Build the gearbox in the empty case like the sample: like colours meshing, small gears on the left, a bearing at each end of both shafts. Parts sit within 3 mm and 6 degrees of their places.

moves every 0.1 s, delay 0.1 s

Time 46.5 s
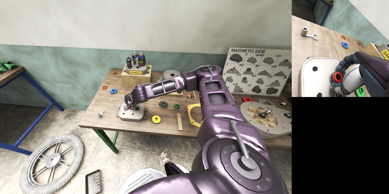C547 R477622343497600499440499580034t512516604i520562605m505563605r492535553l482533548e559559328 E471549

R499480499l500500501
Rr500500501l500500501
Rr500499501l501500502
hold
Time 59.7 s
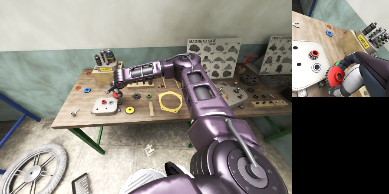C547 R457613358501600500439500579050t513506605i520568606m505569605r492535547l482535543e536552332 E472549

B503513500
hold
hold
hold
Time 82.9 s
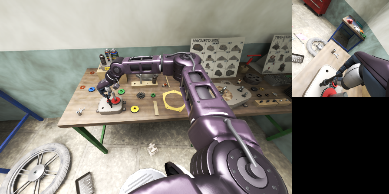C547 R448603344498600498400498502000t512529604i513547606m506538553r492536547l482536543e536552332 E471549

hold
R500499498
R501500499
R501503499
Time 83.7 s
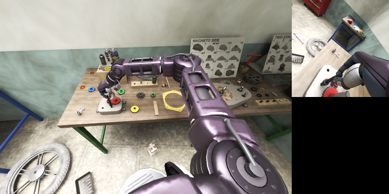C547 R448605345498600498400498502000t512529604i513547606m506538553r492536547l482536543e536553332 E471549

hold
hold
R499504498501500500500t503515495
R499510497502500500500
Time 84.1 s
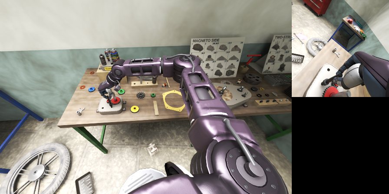C547 R448606345498600499400498502000t513529605i513547606m506538553r492536547l482536543e536553332 E471549

R499512496
R499510498
hold
R500501499
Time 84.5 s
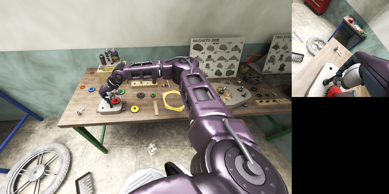C547 R448611344498600500400498502000t513530605i513547606m506538553r492536547l482536543e536555332 E471549

hold
hold
hold
R499500499t501507498i501493498
Rt499500500i500499500
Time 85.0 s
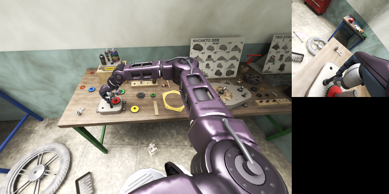C547 R448611344498600500400498502000t513530605i513547606m506538553r492536547l482536543e536555332 E471549

Rt500498500i500502500
Rt500496500i500504500
Rt500494500i499508499m500500502r500500501l500500501
Rt500494500m500500503r500497503l500498504
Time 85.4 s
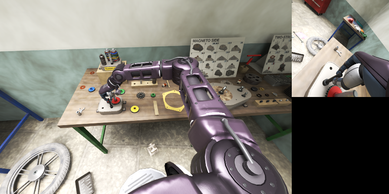C547 R448611344498600500400498502005t513527605i513550606m506538553r492536547l482536543e536555332 E471549

Rt500498500i500504500m500499506r500498505l500499503
Ri500501500m500499503r500499503l501498505
R500496498i500499500m500498504r500500502l500500503
R500491498t500501500m500499503r500500502l500500501
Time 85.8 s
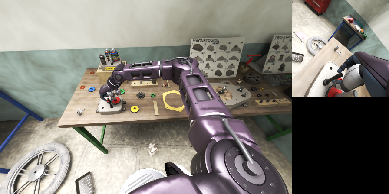C547 R448611344498600500400498502010t513523605i513555606m506537558r492534551l482534547e536555332 E471549

R500480499l500500501
R499467499r500500502
R499468499m500500502r500500502
R500481498l500500501e500487500
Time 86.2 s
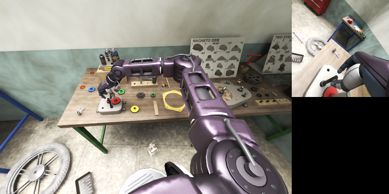C547 R448601344498600500400498502009t513524605i513555606m506536561r492534553l482533549e537551332 E471549

R500495498500500499500m499501501r500500502
Rl500499501
hold
Rm500500501
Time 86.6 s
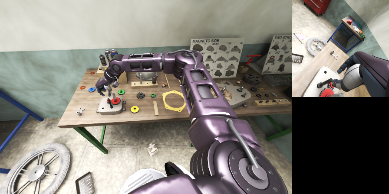C547 R448600344498600500400498502009t513524605i513555606m505536562r492534555l482533550e537549332 E471549

R500499499
hold
hold
hold
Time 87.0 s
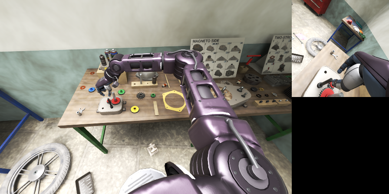C547 R448600344499600500400499502009t513524605i513555606m505536563r492534556l482532550e537549332 E471549

hold
Rt500498501i500503501m500500502
Rt499489502i501514502m499503515
Rt499476501i503524501m499514532
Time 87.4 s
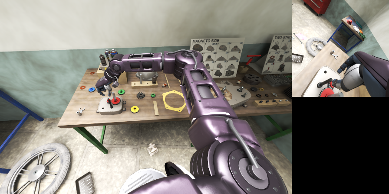C547 R448600344498600500400498502014t513521606i513559607m505536566r492534556l482532550e537549332 E471549

Rt500470498i506528498m499541539
Rt501475497i505521497m501550528
Ri505512497m501535511
Rm501521501
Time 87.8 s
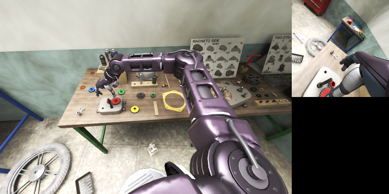C547 R448600344499600500400499502081t513492604i519587605m505582606r492534556l482532550e537549332 E471549

hold
Ri500501500
hold
hold
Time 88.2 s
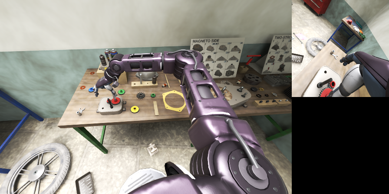C547 R448600344499600500400498502081t513489603i520589604m505590606r492534556l482532550e537549332 E471549

hold
B506500507
B519502522
B533505539
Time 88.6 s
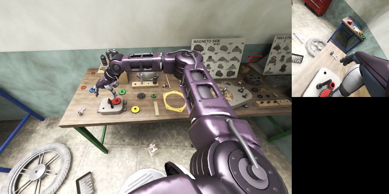C547 R448599345498600501400498502081t513489603i520589604m505590606r492534556l482532550e535549334 E471549

B542507548
B542507548
B532505537
B516502520
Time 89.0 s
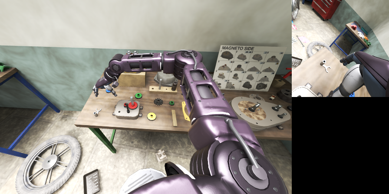C548 R448600343499600499400499502081t513489603i520589604m505590606r492534556l482532550e538549330 E472549

hold
hold
hold
hold
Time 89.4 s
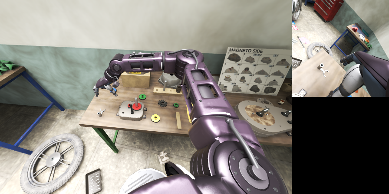C547 R448599344498600500400498502081t513489603i520589604m505590606r492534556l482532550e536549333 E471549

hold
hold
hold
R493508495500493500500t499504501i500498501m500497500
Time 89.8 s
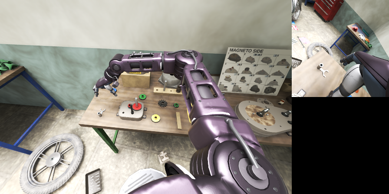C547 R448600344499600500400499502081t513489603i520589604m505590606r492534556l482532550e537549332 E471549

R486517493500487500500t499517501i500488501m500488499
R482523491500483499500m500488500
R482523491501483500500t500513500i500489500m500489500
R483522490501483500500t500512500i500490500m500488500
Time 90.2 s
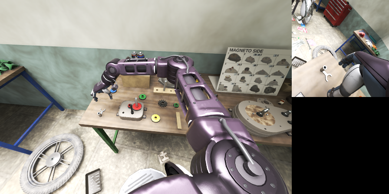C547 R442608341499600500402499481060t512505604i520577606m505578605r492534556l482532550e529556332 E471549

R483522491500483500500t500507500i500489500m500488500
R483521491500483499500t500508500i500489500m500488500
R483522491501483499500t500505500i500494500m500495500
R483522491501483500500i500495500m500495500
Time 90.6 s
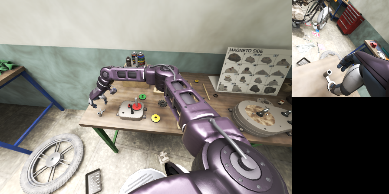C547 R435617338500600500409500458038t512514604i520565606m505565605r492534556l482532550e517564330 E471549

R484521492500485500500t500499500i500499500m500499500
R490513494500490500500t501504499i500496499m500496499r500500499
Rt500502500i500499500m500498500r499500500
Rt500504500i500497500m500498500
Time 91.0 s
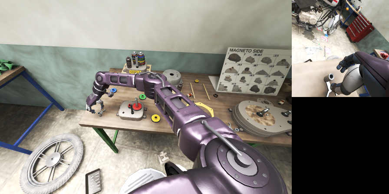C547 R431623336500600500416500445032t513517604i520561605m505562605r492534555l482532550e510568326 E472549

R500499499t500499500i500501500m500501500
Rt500499500m500501500
R498505497i500501500
R498515494500501500500
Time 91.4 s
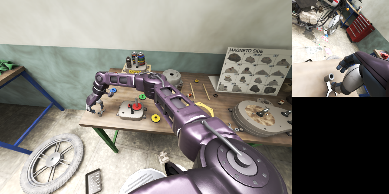C547 R431623336500600500416500445033t513517604i520562605m505562605r491533555l482532550e509569326 E471549

R498521493e497508497
R498521495
R499514498
R500508498
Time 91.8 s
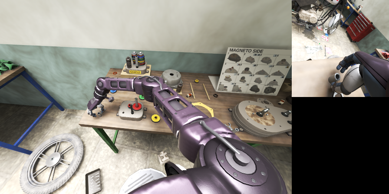C547 R430631334500600500416500446033t513517604i520562605m505562605r491533555l482532550e508572325 E471549

R500502499
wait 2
Rt500505500i500495500m500495500l501500500
hold
Ri500495500m500495500
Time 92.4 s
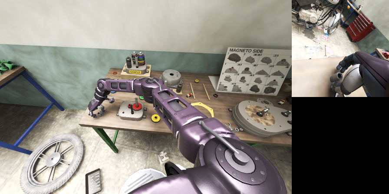C547 R430632335500600500416500446029t513519604i520560605m505560605r491534555l482533550e508573325 E471549

Rt500504500i500495500m500495500
Rt500503500i500495500m500495500
Rt500503500i500495500m500495500
Rt500503500i500494500m500495500
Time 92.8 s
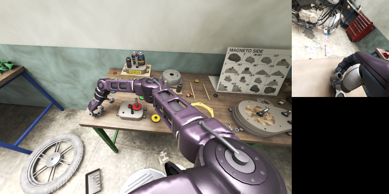C547 R430632335500600500416500446018t513523604i520553606m505554605r491534555l482533550e508573325 E471549

Rt500504500i500494500m500495500
Rt500504500i500494500m500495500
Rt500501500i500498500m500499500
Rt500507498i499497498m500498498r501500499
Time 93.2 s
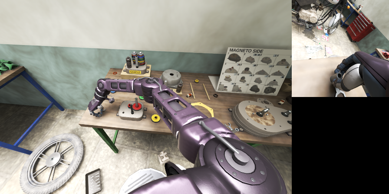C547 R430632335500600500416500446012t513525605i520548606m505549606r491534555l482533550e508573325 E471549

Rt501513496i499495497m500496497r501500498l500500498
Rt502516495i499493497m500494497l501500498
Rm500493497r500500497
R500487498l501500498
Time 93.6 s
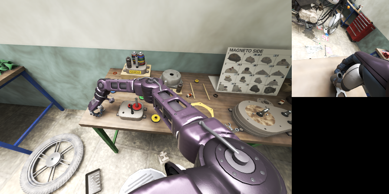C547 R430632335500600500416500446010t513527604i520548605m505550605r492533554l482533548e508573325 E471549

R500465499m500492497r500500498
R504448499501501500500i498493497r500500498l500500498
R511444499500503500500
R525453499500507499500r500500498l500500498e536470513
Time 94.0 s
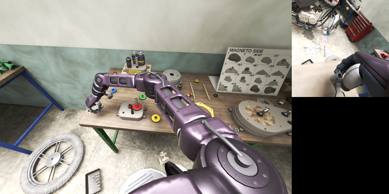C547 R432617335500600501415500447010t513527604i520548605m506550605r492533551l483533546e514564329 E471549

R541466499500512499500e551472513
R552475498500515500500i498493498r500500498l500501498
R556480497499516500500
R557482498499517500500
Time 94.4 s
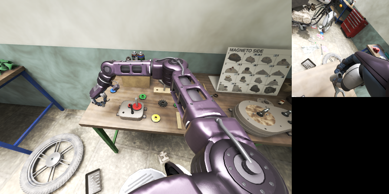C547 R449603334500600501408500462010t513526604i520548605m506549605r492533549l482533544e537554332 E471549

R555482498500516500500r499501499l500501499
R555482498500516500500
R556482498499516499500e558489481
R545486499499513499500e545490482
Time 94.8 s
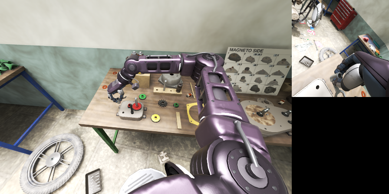C547 R471596334500600501401500484010t513526604i520548605m506549605r491534548l482534543e562549327 E471549

R522493499r500501499l500501500
R505499499500502500500
hold
hold
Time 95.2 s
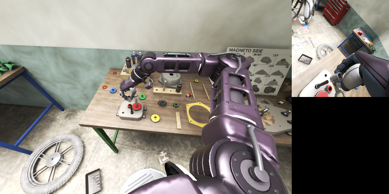C547 R480594334500600500400500493010t513526604i520548605m506549605r492535547l482535543e568548324 E471549

R501510500502502499500
R501519500504504499500
R500520499503504500500
R500515499
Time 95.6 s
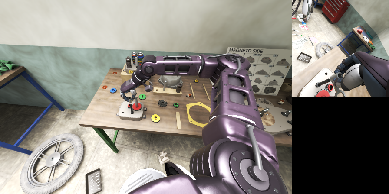C547 R480599334501600503400501497010t513526604i520548605m506549605r492535547l482535543e568550324 E471549

R499513499
R500515499
R499520498
R500524499
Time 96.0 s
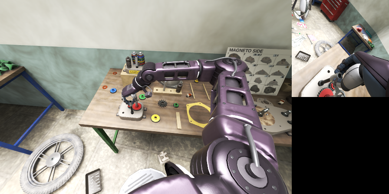C547 R480605334500600504400500498010t513526604i520548605m506549605r492535547l482535543e568553324 E471549

R499526499
R500525499
R500516499
hold
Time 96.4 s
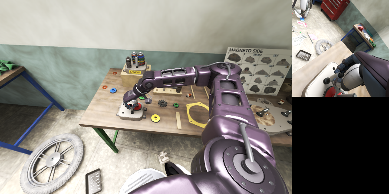C547 R481615334500600503400500498010t513526604i520548605m506549605r492535547l482535543e567557324 E471549

R499500498
hold
hold
hold
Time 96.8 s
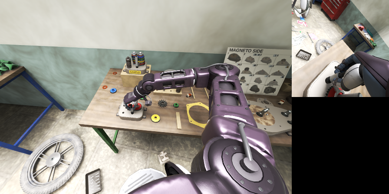C547 R480616334500600504400500498010t513526604i520548605m506549605r492535547l482535543e567557324 E471549

R499502499
R499505499
R499507499
R500507499
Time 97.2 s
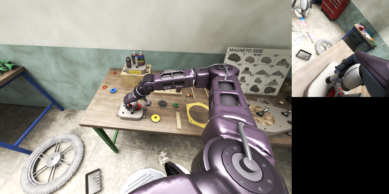C547 R480618334500600504400500498010t513526604i520548605m506549605r492535547l482535543e567558324 E471549

R500505500
hold
hold
hold
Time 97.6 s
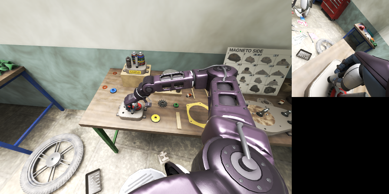C547 R480619334500600504400500498010t513526604i520548605m506549605r492535547l482535543e567559324 E471549

Rt501507498i499497499m499496498r500501500
Rt501500500i500499500m500499500r500500499
Rt500498500i500502500m500502500r500499500
Rt500496500i500504500m501505500r500499500
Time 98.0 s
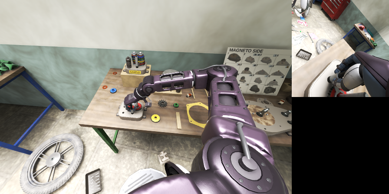C547 R480619334500600504400500498013t514525605i520549606m506550606r492535547l482535543e567559324 E471549

Rt499493500i500510500m500509500r500500501l500500501
Rt499494500i500510500m500508500r500500503l500498504
Rt499498500i500506500m499504500r500499506l500499503
Rr500499505l501498504
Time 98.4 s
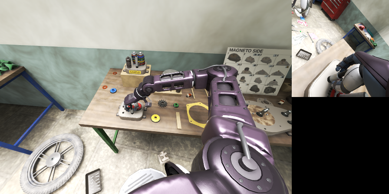C547 R480619334500600504400500498027t513519605i520559606m506559605r492534550l482534546e567559324 E471549

R499497498l501499503
R499492498t500501500r500500502
R500482499r500500502e501489500
R500470499l500500501
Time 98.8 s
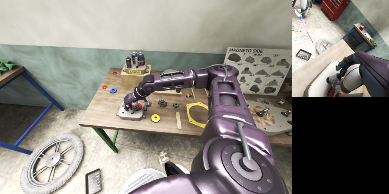C547 R480616334500600504400500498026t513520605i520558606m505558605r492534554l482533549e567557324 E471549

R499462499l500500501
R499458499r500500501l500500501
R499466499
R500482498
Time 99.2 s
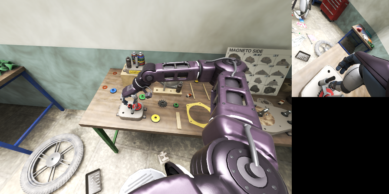C547 R480601334500600504400500498026t513520605i520558606m505558605r492533555l482533550e568551324 E471549

hold
R499500499
hold
hold
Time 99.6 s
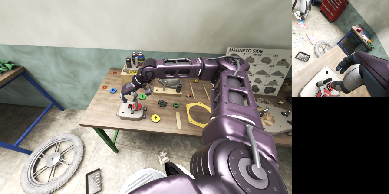C547 R480600334500600504400500498026t513520605i520558606m505558605r492534556l482533550e568550324 E471549

hold
hold
R499500500
hold
R499500499
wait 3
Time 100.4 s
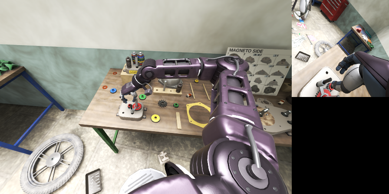C547 R480600334500600504400500498026t513520605i520559606m505558605r492534556l482533550e568550324 E471549

Rt500497501i500504501m500497498
Rt500488502i498514502m499486488
Rt500477501i495524500m499480474
Rt500474498i494525497m500483465
Rt500480497i495517496m501491473
Rm501498483
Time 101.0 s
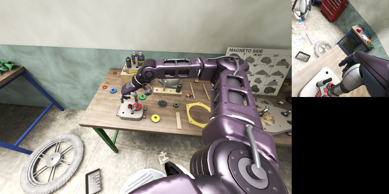C547 R480600334500600504400500498051t512497605i515584606m504537575r492534556l482533550e568550324 E471549

hold
Ri499501500m500500496
Rm500500498
hold
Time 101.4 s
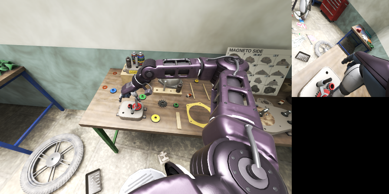C547 R480600334500600504400500498061t512490603i513589604m505537563r492534556l482533550e568550324 E471549

R502500501t500505501i500491502
R514501513500502500500t500511501i500489501
R528502526500504500500t500515501i500488501
R537502533499506500500t500512500i500489500
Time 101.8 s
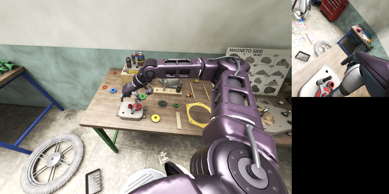C547 R484600338500600503400500499049t513497605i513579605m505537563r492534556l482533550e573551322 E471549

R539502534499506500500t500511500i500488500
R537502534499506500500t500512500i500488500
R537503534500506500500t500512500i500489500
R537503534500506500500t500505500i500497500m500500499e512499492
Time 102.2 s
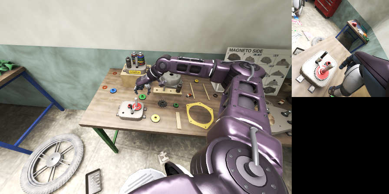C547 R499601352500600502400500508027t513512605i513566605m505537563r492534556l482533550e580553317 E471549

R538503534500506499500t500500499i500496500
R537502534500507499500t500502500
R537502534500507500500t500504499i500494499r500500499
R537502534499506500500t500503500i500499500m500500501r500501500
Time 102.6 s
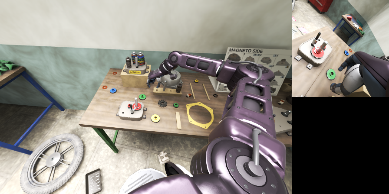C547 R515603366500600501401500517021t513516604i513561605m505537562r492534556l482533550e582553315 E471549

R538502535499506500500t500504499i500495499m500500501
R537503534500506499500t500499500i500501500
R534502531500506499500t500500501
R523501520t500499501r500499500
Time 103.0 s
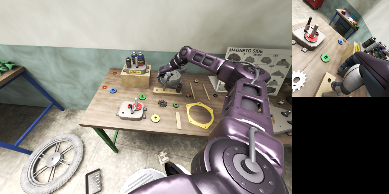C547 R531604381500600500403500525016t513519604i513558605m505536562r492534555l482533550e579554317 E471549

hold
hold
R499499499
hold
